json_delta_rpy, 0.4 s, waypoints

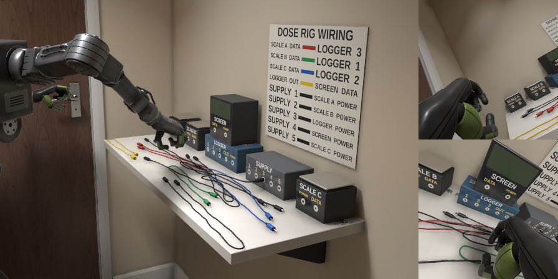R 227 -573 73, 19 3 -98, 52 -85 7, 10, tips 17 30 107, 17 65 108, 6 44 74, -10 40 66, -21 39 60. L 408 -64 169, 40 -71 -59, -42 43 -80, 9, tips 18 -30 106, 17 -65 108, 6 -43 74, -10 -40 66, -22 -39 60. Base. Camera -1178 -1131 504, 93 28 -25, 29 -96 1

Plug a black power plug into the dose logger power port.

{"right": {"position": {"x": 62.0, "y": 105.6, "z": -21.0}, "rotation": {"roll": 2.6, "pitch": -1.7, "yaw": 26.0}, "thumb": {"thumb_x": 0.0, "thumb_y": -0.1, "thumb_z": 0.0}, "index": {"index_x": -0.1, "index_y": 0.4, "index_z": -0.1}, "middle": {"middle_x": 0.1, "middle_y": 0.2, "middle_z": -0.3}, "ring": {"ring_x": 0.0, "ring_y": 0.1, "ring_z": -0.5}, "little": {"little_x": 0.2, "little_y": -0.1, "little_z": 0.0}}, "left": {"position": {"x": 0.3, "y": 0.0, "z": -0.2}, "grip": 0.09, "thumb": {"thumb_x": 0.0, "thumb_y": -0.1, "thumb_z": -0.3}, "index": {"index_x": -0.2, "index_y": 0.0, "index_z": -0.8}, "middle": {"middle_x": -0.1, "middle_y": 0.0, "middle_z": -0.3}, "ring": {"ring_x": -0.1, "ring_y": -0.4, "ring_z": -0.2}, "little": {"little_x": 0.2, "little_y": -0.1, "little_z": 0.0}}, "base": {"forward": 0.0, "left": 0.1, "turn_left": 0.0}}
